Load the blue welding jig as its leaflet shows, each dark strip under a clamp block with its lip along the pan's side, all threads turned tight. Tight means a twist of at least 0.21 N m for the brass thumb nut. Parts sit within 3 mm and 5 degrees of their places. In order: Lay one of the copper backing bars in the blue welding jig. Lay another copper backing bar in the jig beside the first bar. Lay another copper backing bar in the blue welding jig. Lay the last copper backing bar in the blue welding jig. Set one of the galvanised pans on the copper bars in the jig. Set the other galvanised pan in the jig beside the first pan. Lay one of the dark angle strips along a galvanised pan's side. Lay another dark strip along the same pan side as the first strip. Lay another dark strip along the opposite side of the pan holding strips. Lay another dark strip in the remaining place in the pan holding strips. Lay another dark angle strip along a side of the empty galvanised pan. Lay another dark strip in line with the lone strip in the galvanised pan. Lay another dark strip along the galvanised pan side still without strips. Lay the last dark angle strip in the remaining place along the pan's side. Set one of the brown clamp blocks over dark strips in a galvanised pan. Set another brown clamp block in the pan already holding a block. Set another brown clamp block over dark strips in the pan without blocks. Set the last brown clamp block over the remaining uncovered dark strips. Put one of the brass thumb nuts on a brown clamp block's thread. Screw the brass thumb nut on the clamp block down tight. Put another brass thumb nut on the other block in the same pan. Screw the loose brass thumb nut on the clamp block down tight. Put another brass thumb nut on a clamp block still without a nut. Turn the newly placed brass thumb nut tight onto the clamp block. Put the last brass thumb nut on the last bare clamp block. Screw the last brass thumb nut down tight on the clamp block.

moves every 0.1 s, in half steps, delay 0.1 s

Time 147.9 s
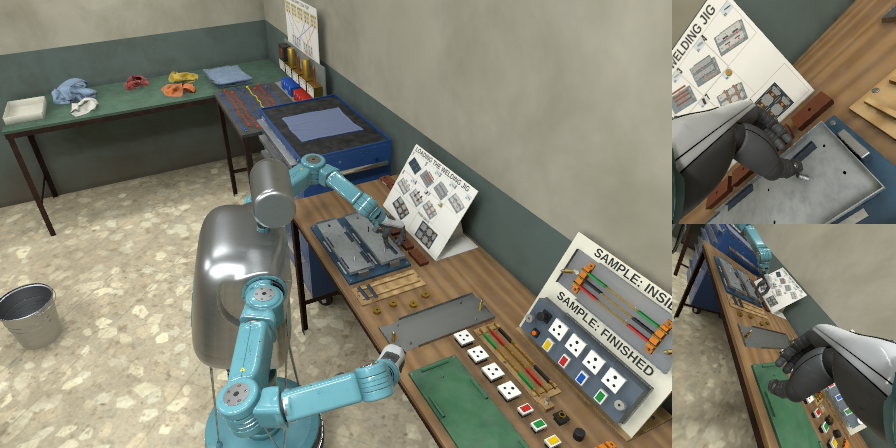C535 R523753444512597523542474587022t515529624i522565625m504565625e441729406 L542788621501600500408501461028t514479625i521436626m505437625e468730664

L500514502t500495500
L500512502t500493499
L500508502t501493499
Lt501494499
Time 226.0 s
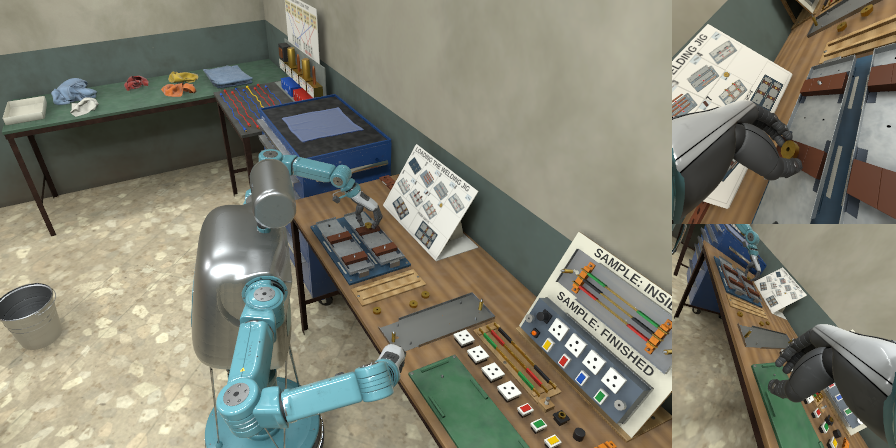C535 R523753444512597523542474587022t515529624i522565625m504565625e441729406 L519785649500600500400500508031t516476624i523430626m507430626e427730677

L502498500500404500500
L502498500500392500500
L502500500500384500500
L502500500500380500500
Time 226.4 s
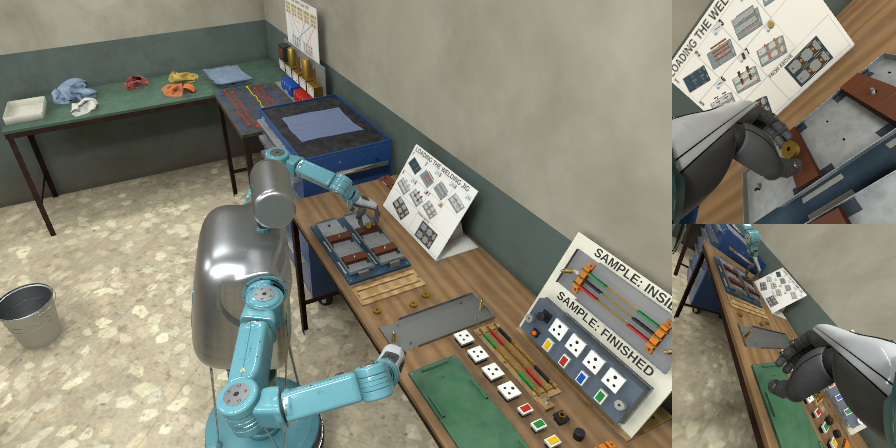C535 R523753444512597523542474587022t515529624i522565625m504565625e441729406 L519784649500600500420500440031t516476624i523430626m507430626e441726675

L500500500500378502500e619464457
L500502500500380502500
L500500500502390502500
L500502498500404502500e570494460
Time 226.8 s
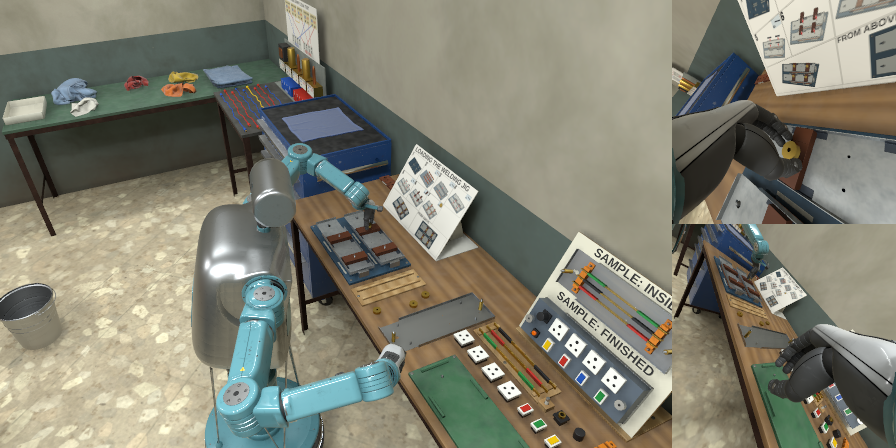C535 R523753444512597523542474587022t515529624i522565625m504565625e441728406 L519784649501600500493500400031t516476624i523430626m507430626e462722667

L500500498500436502500
L500500498500472502500
hold
hold
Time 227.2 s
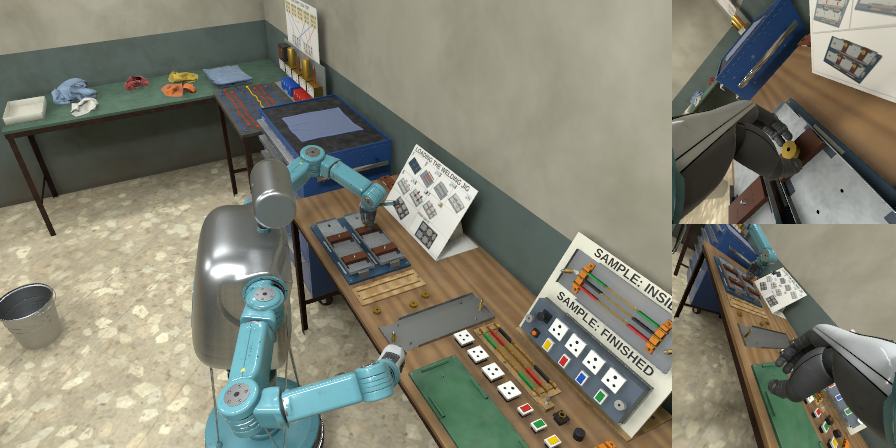C535 R523753444512597523542474587022t515529624i522565625m504565625e441729406 L519784649500600500531500405031t516476624i523430626m507430626e468721663

L500500500
Lt500496500i500505500m500505500
Lt500495500i500506500m500506500
Lt500495500i500506500m500506500
Lt499495500i500501500
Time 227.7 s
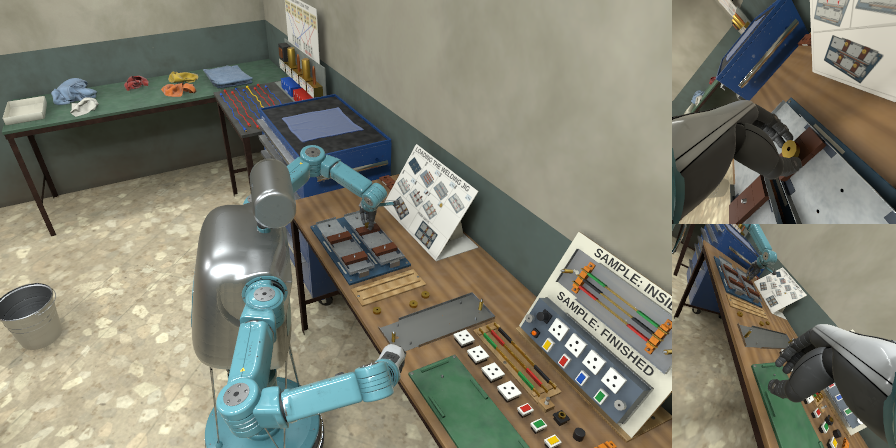C535 R523753444512597523542474587022t515529624i522565625m504565625e441729406 L519784649500600500531500405023t516473624i524434626m507435626e468721663

Lt500493498i500505498m500505498
Lt501480493i499511496m499510495
Lt503470487i498517494m499516492
Lt503469487
L500498500500514500500t503469487i497517494m499516493
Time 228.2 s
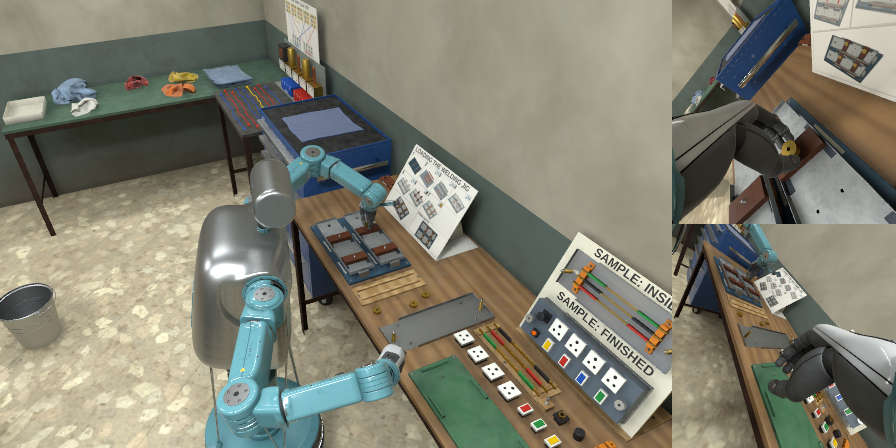C535 R523753444512597523542474587022t515529624i522565625m504565625e441729406 L519785649500600500531500405018t516470624i525437625m506437625e468721663

L500498502500554500500e467492520
L500500502500594500500t502474490i497515495m500514494
L500500500500612498500t502476491i497513496m501512495
L500500500500614498500t503473489i497514495m500513494e402514545
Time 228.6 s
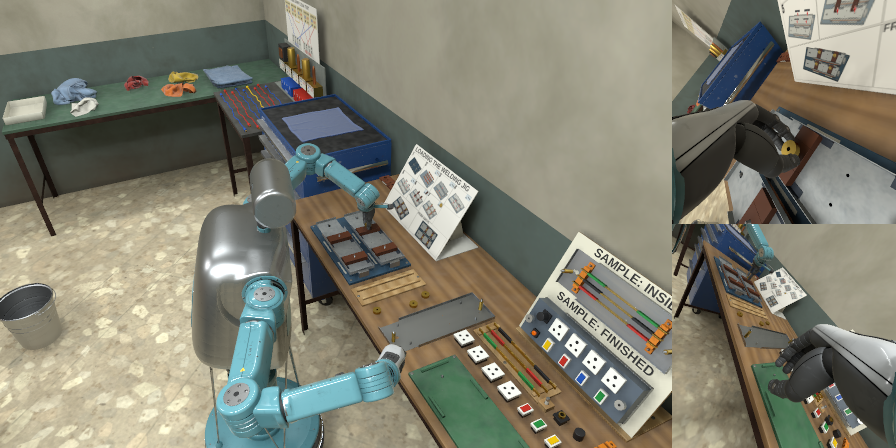C535 R523753444512597523542474587022t515529624i522565625m504565625e441729406 L519785649500600500485500401017t515470624i525437625m506438625e457721669

L500500500500614500500t504469487i496516494m499515493
L500500498500614500500
L500500500500614500500i497517494
L500500498500610500500
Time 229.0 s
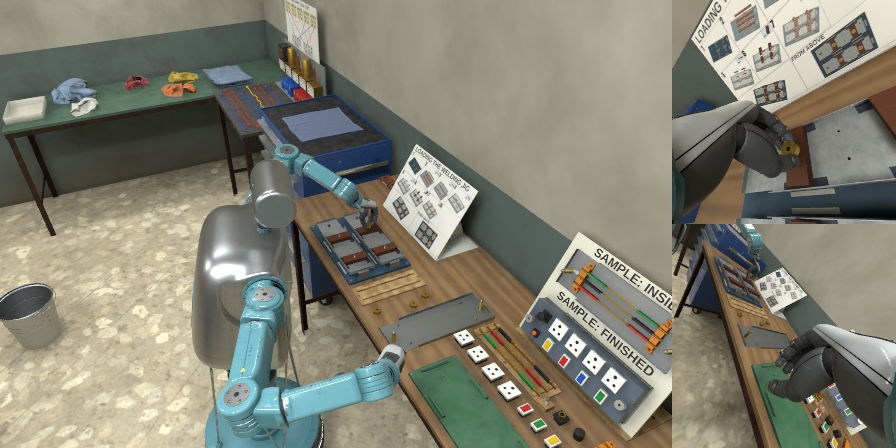C535 R523753445512597523542474587022t515529624i522565625m504565625e441729406 L519785649500600500417500444017t516469624i524436625m505438625e435727676

L500500498498600500500
L500500498498592500500
L500500498500588500500
L500500498500588500500e510492500
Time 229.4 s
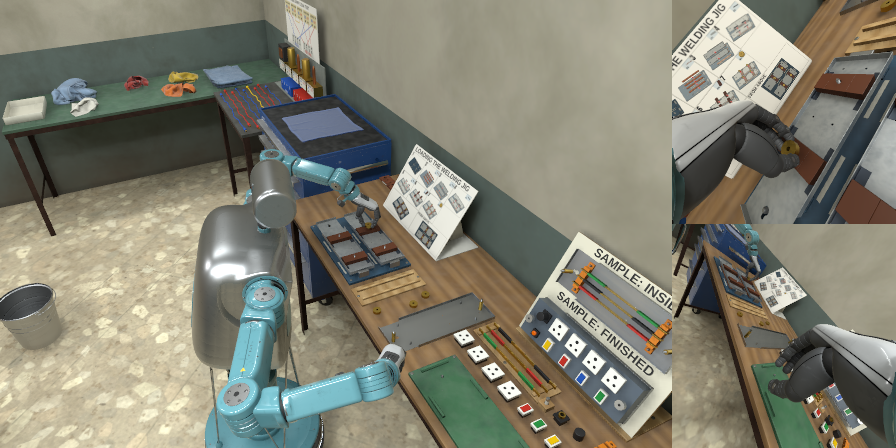C535 R523753445512597523542474587022t515529624i522565625m504565625e441729406 L519785650499600500401499512017t515469624i524437625m505438625e427730677

L500500498500586500500
L500500498500590500500
L500500498500596500500
L500500498500604500500
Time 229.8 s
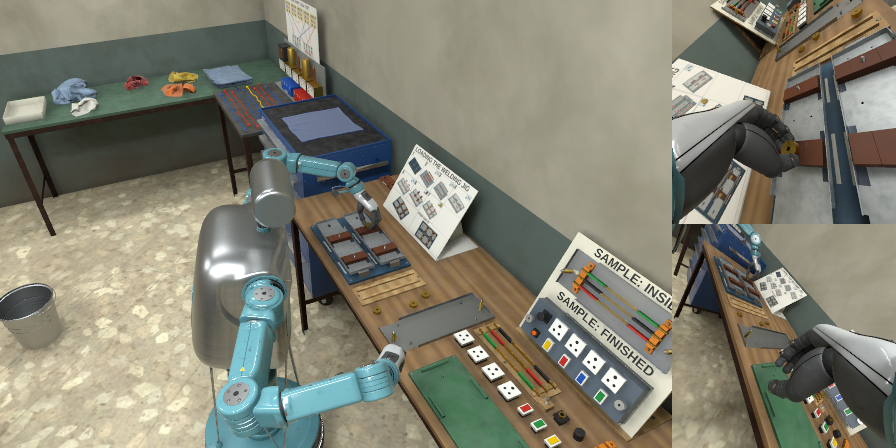C535 R523753444512597523542474587022t515529624i522565625m504565625e441729406 L519785650500600500428499569017t515469624i525437625m505438625e436728676

L500500498500610500500
L500500498500614500500e602488468
L499500496500616500500
L498500498502616500500
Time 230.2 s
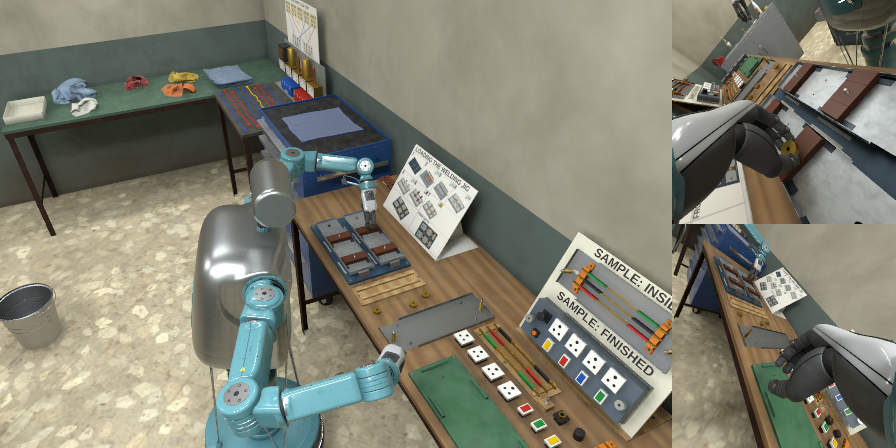C535 R523753445512597523542474587022t515529624i522565625m504565625e441729406 L519785650500600500499500600017t515470624i524437625m505438625e456726670

L498500498502616500500e593492448
L498500498502616500500
L498500498502616502500e565488450
L498500498502608502500
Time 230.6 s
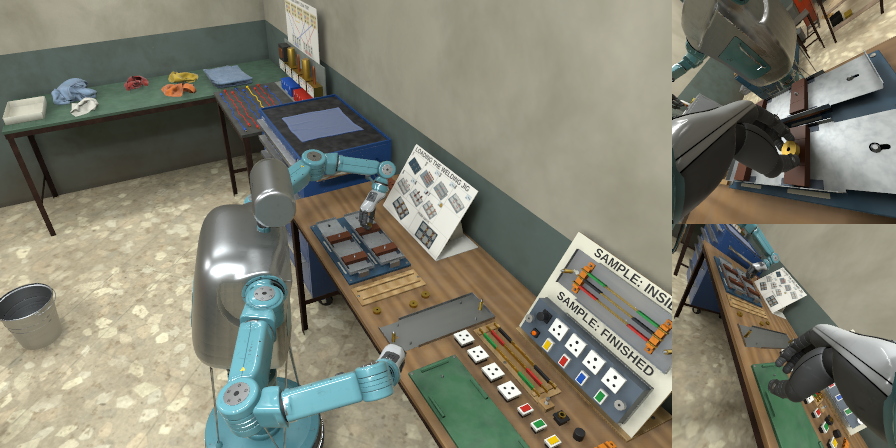C535 R523753444512597523542474587022t515529624i522565625m504565625e441729406 L519785649501600499574500568017t516470624i524438625m505439625e473725660

L498500500502594500500t503469487m501513494
L498500500502568500500
hold
L498500500504510499500
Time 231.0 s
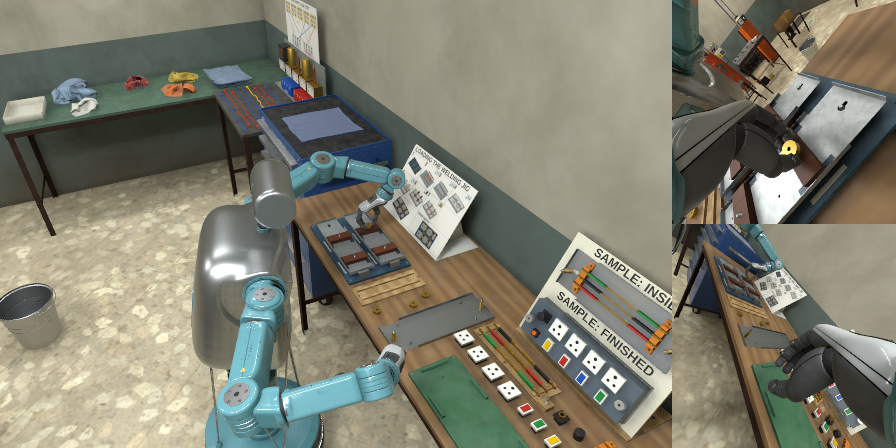C535 R523753444512597523542474587022t515529624i522565625m504565625e441729406 L519785649500600499599501515017t516471624i525438625m506439625e477724656

hold
L498500502502500500500
hold
hold
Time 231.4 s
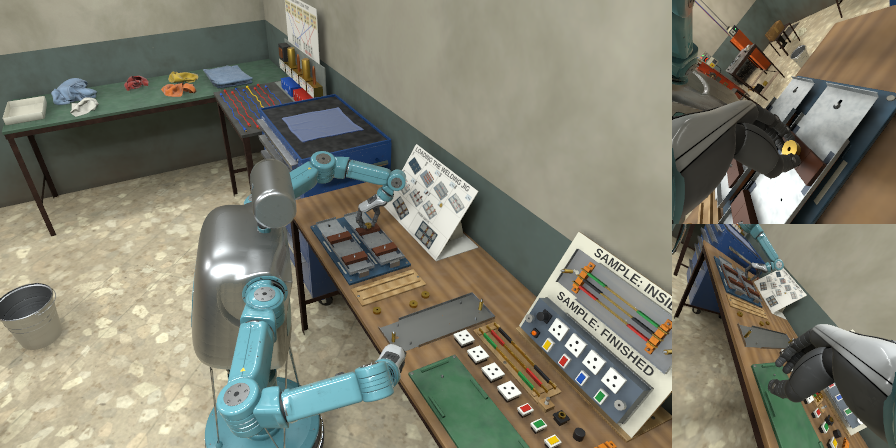C535 R523753444512597523542474587022t515529624i522565625m504565625e441729406 L519785649499600499599501514017t516471624i525438625m506439625e477724656

L498498502502494498500t501475491i497513496m500509496
L498496502502488498500t500491498i499504499m500503499e496492503
L498496502502474500500t500501500i500499500m500499500
L498498502502458500500t501501500
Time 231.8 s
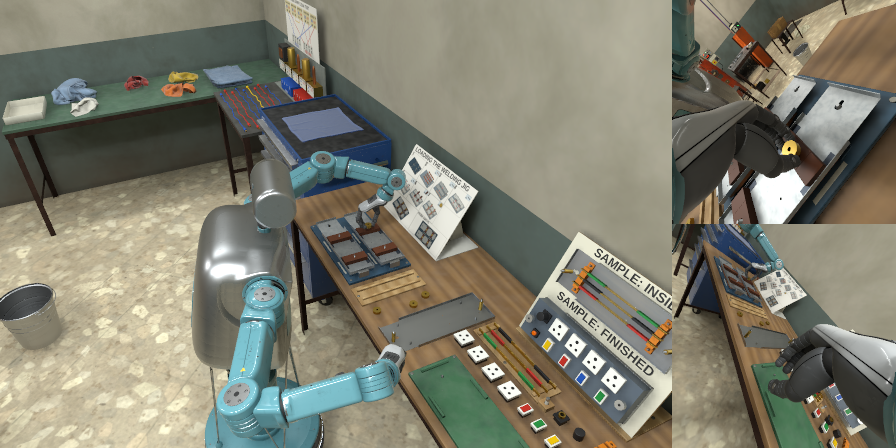C535 R523753445512597523542474587022t515529624i522565625m504565625e441729406 L519784649500600499598500520019t515472624i525437625m506438625e477724656

L498498502502428500500t501501500i500498500m500499500
L500498502500398500500t501501500i500498500m500498500e461508533
L500500502500384500500t501504500i500495500m500494500
L498500502500380500500i499496500e424502554
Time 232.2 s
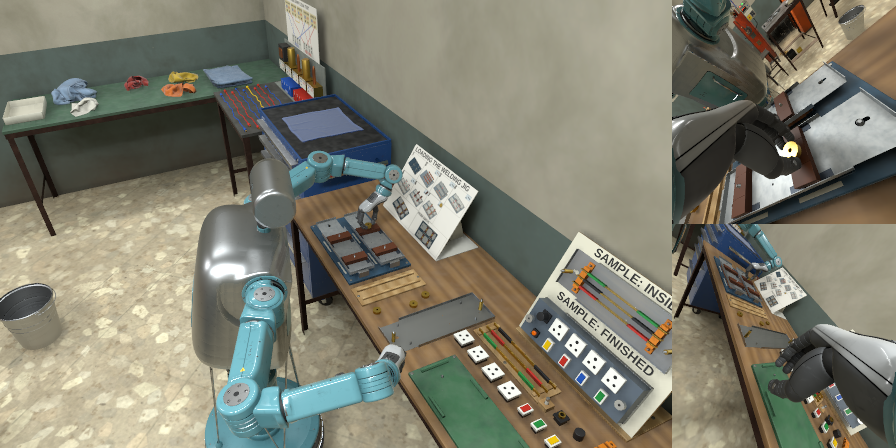C535 R523753444512597523542474587022t515529624i522565625m504565625e441729406 L519784649500600500571500570025t515475625i525434625m506436625e470726662

L498500500500380498500t500502500i499497500
L500500500500380498500t499500500e395500552
L500500502500380500500t499499500m500499500
L500498502498382500500
